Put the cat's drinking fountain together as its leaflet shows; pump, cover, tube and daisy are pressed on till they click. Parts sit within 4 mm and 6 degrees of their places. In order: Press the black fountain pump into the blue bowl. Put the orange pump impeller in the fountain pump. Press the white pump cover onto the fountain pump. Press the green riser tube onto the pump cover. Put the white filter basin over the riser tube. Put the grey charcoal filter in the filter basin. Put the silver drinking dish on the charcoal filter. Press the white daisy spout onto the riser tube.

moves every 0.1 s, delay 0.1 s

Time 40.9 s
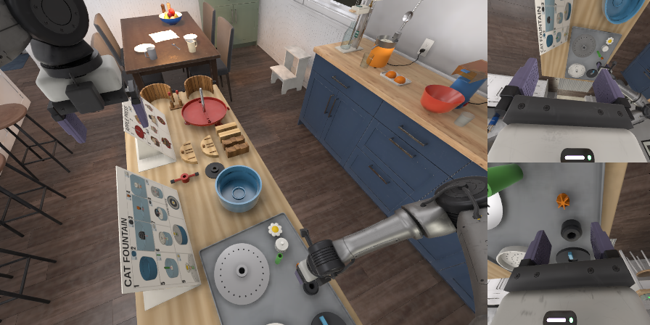C551 R554694286500600500592500539068e617598299 L440566319500600500592500540094e407532246

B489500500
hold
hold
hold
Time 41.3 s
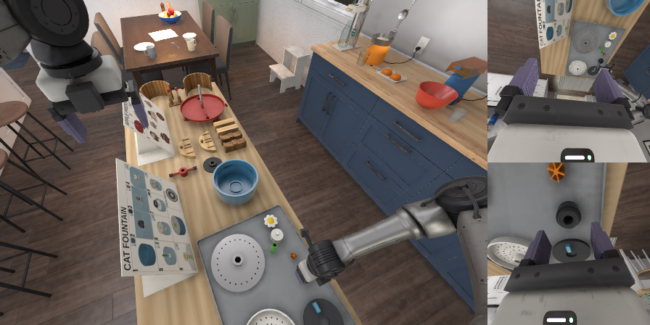C551 R553694287500600500592500539068e617598299 L440565319500600500592500540094e407532245

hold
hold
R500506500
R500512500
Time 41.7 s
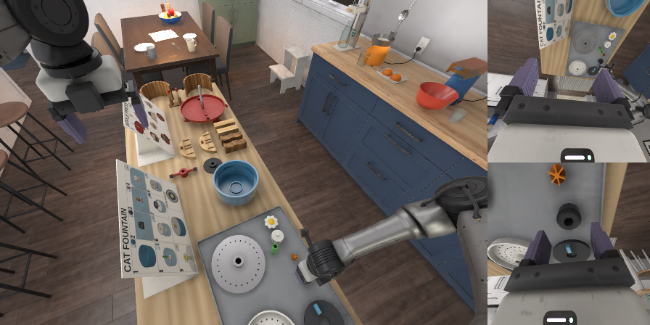C551 R553694287500600500592500539068e617598299 L439565319500600500592500540094e407532245

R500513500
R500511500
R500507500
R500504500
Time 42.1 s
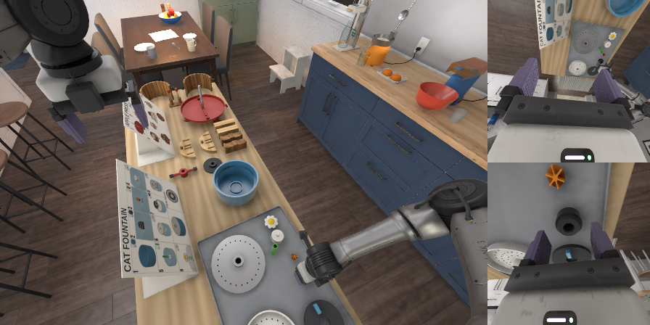C551 R553699287500600500592500539068e615601299 L440565319500600500592500540094e407532245

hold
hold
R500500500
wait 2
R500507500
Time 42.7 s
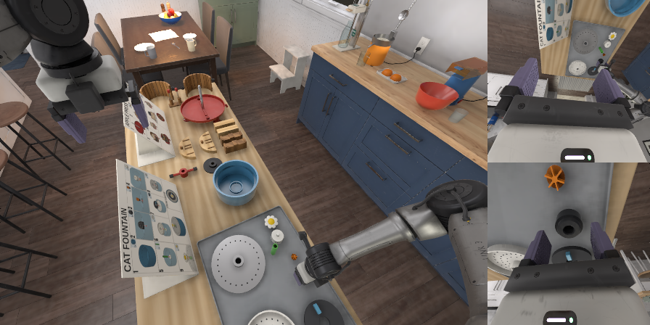C551 R553701287500600500592500539068e615602299 L440565319500600500592500540094e407532245

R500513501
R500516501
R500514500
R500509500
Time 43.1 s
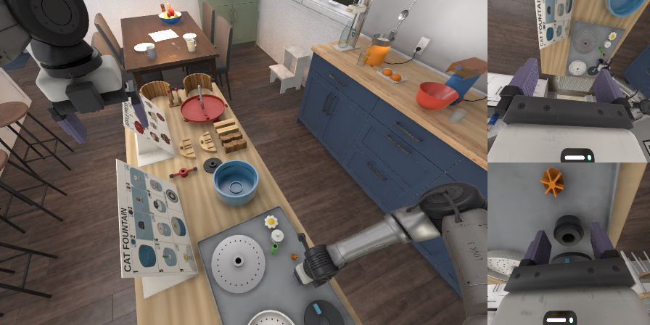C551 R553706287500600500592500539068e613604299 L440565319500600500592500540094e407532245

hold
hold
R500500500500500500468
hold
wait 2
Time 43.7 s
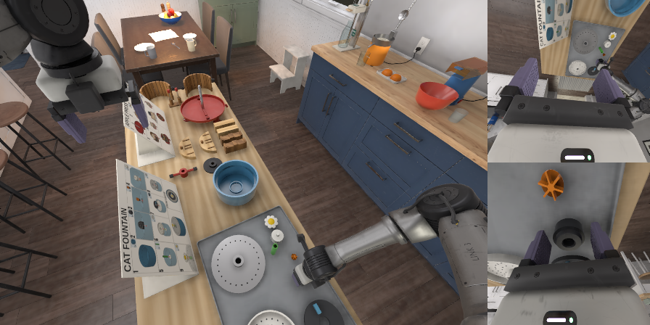C551 R553708287500600500592500539068e612606299 L440565319500600500592500540094e407532245

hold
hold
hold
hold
